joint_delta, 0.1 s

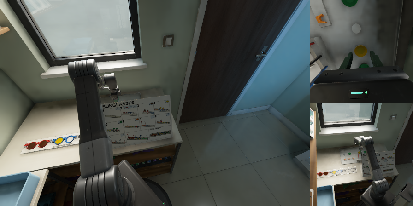R joints 28 71 50 0 59 -78, 625 -376 47, 0 0 -100, 77 -64 0, 54. Torso joints 493. Base. Head -46 45. Camera -111 -61 777, 49 -51 -71, -72 -69 0

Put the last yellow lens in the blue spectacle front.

R500514500500485500500 B500500500
